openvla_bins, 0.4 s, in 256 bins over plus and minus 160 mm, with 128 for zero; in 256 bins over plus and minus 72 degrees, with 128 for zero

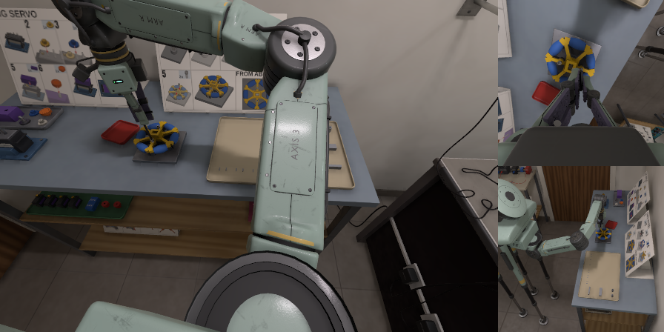R -269 -125 540, 0 62 79, 25 76 -60, 4. Base. Camera 488, 0 -62 -79

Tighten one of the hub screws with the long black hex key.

127 131 126 128 183 198 0 128 128 128
